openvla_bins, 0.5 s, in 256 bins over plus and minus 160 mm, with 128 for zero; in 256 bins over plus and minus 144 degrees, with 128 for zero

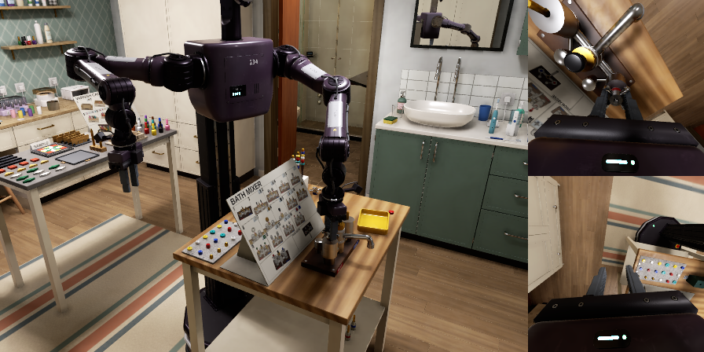R -402 28 1215, 1 92 39, 26 -38 89, 36. L 214 184 1294, 1 92 39, 27 38 -89, 28. Base. Camera 814, -1 -92 -40

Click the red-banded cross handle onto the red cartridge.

128 128 128 128 128 128 82 129 131 129 128 128 128 43 128 128 128
